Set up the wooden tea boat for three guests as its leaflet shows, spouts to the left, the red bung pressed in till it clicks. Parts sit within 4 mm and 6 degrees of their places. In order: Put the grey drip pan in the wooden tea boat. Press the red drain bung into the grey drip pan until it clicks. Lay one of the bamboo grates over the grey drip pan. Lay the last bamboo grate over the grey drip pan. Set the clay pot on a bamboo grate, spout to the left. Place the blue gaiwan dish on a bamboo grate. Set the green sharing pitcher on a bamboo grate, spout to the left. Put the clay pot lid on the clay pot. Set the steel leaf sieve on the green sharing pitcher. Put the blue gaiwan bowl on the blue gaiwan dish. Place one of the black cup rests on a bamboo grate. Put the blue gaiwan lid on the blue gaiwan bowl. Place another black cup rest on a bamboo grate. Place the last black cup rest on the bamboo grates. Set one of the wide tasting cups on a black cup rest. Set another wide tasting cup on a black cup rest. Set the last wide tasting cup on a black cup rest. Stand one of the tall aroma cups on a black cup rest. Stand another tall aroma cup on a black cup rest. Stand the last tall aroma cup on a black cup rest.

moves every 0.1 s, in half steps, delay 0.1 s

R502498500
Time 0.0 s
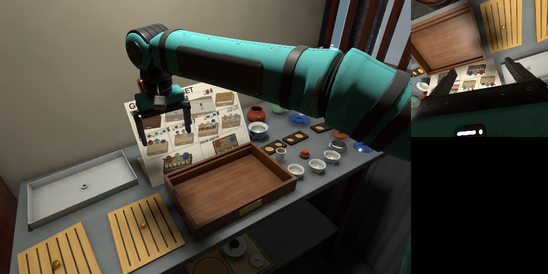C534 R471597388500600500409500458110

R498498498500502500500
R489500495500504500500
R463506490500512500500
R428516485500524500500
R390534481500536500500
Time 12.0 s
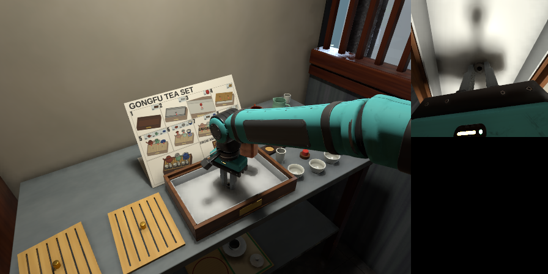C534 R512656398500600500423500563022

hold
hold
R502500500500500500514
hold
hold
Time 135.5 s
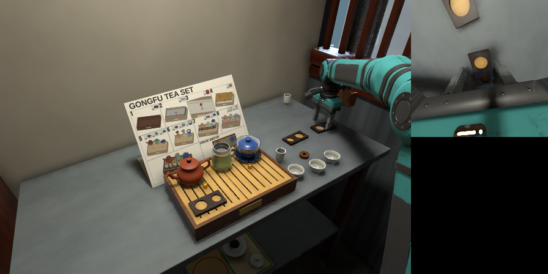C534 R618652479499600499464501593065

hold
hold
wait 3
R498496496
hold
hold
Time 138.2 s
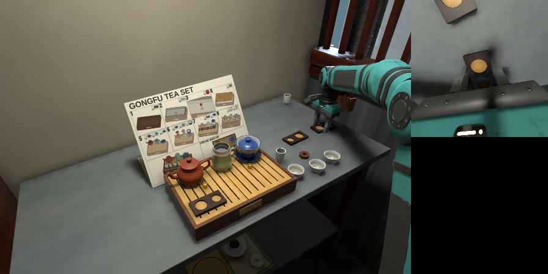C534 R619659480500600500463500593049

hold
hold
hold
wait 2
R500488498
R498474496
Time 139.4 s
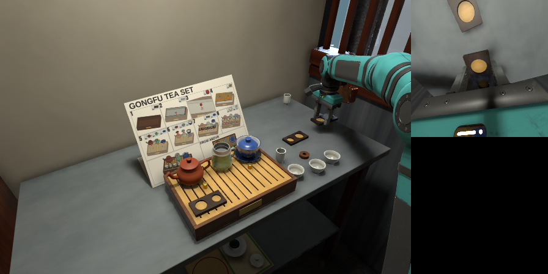C534 R615645475500600500463500593049

R399438390500494500500
R394468384
R392486382498496502500
R392496382498496502500
R392498380498494502500
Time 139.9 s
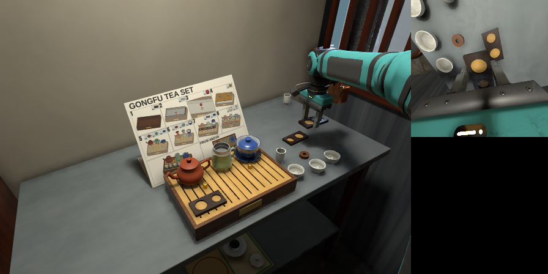C534 R592634451500600501460499592049

R392498380
R392498380500494500500
R392498382
R390498380500494502500
R392498380
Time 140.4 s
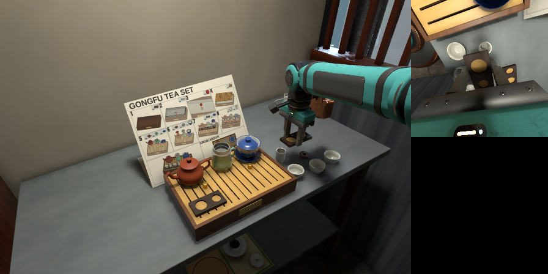C534 R568634425500600501457499590049

R392498382498494502500
R398500388
R405504399498496500500
R428516421
R452528446498498502500
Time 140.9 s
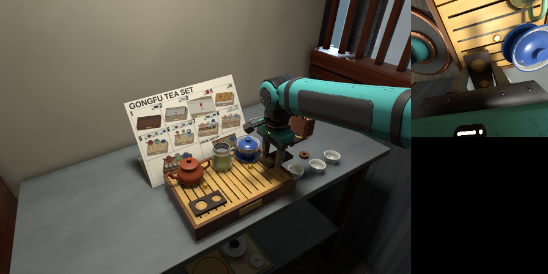C534 R545635400500600501454500589049

R475532474
R491526491
R498514496
hold
hold
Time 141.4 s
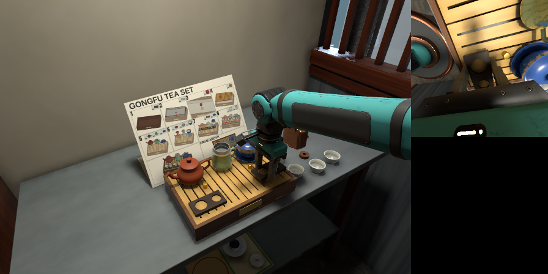C534 R540640395499600500453500588049

hold
hold
hold
R502498500
hold
hold
R502498500
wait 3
R500506498
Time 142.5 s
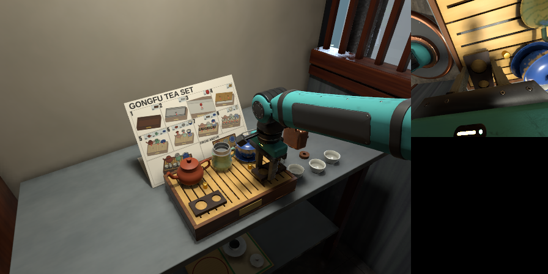C534 R541640396499600500453500588049

R500516498
R500524498
R502524498
R502520498
R502514498
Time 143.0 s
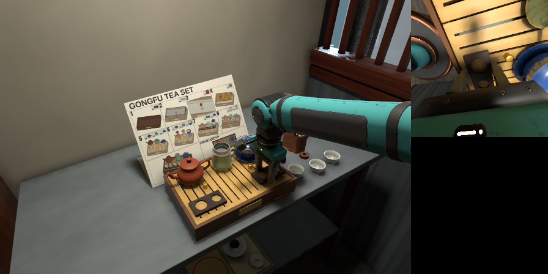C534 R541645396499600500453500588049

hold
R500502500
hold
hold
R502500498502500500511
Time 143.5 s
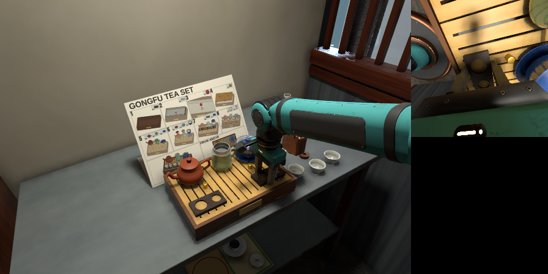C534 R541646396499600500453500588049

hold
hold
R500498498
R500492498
R500482498
R502458500
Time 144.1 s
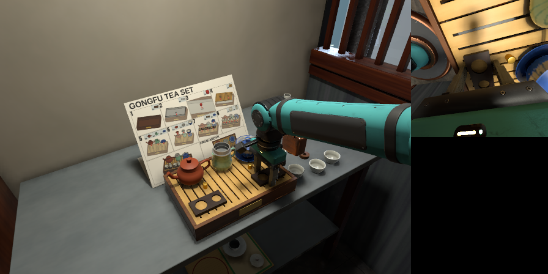C534 R541646396500600500453500588060

R504428504
R516410519
R533408545
R554430577
R573460607498498500500
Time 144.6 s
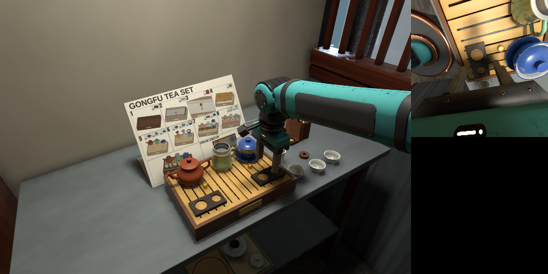C534 R543632399499600501453499588060

R587488624498498500503
R594510633500498500500
R596530635502498498504
R596554637502498498500
R594576635502498498500
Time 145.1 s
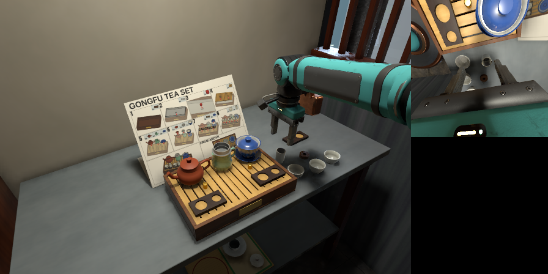C534 R561629426499600499452500588066

R594592635
R589592630502498498500
R584584618
R566562594
R544538560
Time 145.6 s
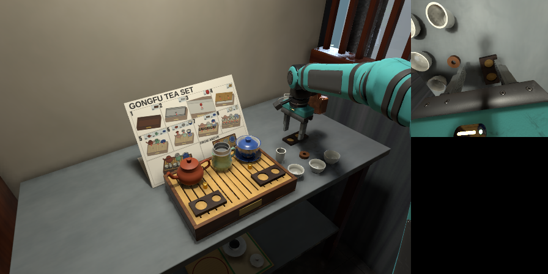C534 R581647455499600499450500587066

R521516530
R507504509
R502500502502500500500
hold
hold
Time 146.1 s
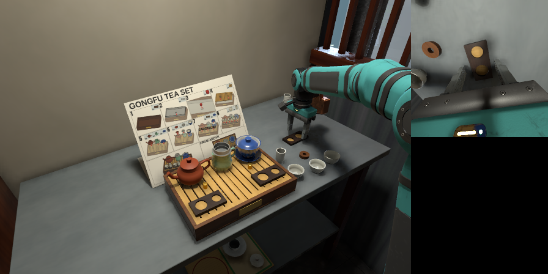C534 R587653464500600500450500587066

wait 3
R498496498
hold
hold
R498510498
R498524498
R498532500
R498528500
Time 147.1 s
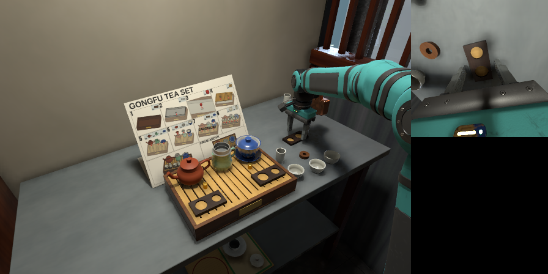C534 R587655464500600500450500587066

R498518498
hold
hold
R500498498
R500498498500498500478
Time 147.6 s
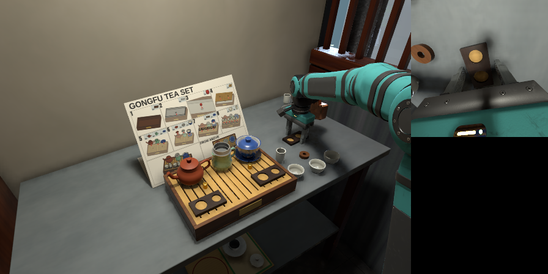C534 R587659464500600500450500587066

hold
hold
hold
hold
R500496498500500500493
R500496498500500500504
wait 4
R498486498
R498472496
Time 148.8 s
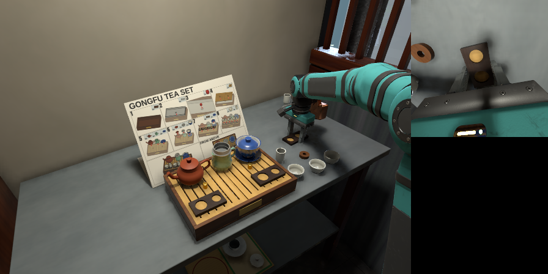C534 R587659464500600500450500586049

R495440494500496500500
R493414489500490500500
R484392479500474500500
R472386465500456500500
R456384446500432500500
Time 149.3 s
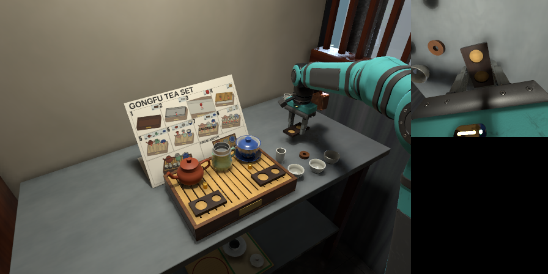C534 R586646463500600500444500583049

R441388428500414500500
R429402413500402500500
R420422403500396500500
R415452398500394500500
R413478396500394502500
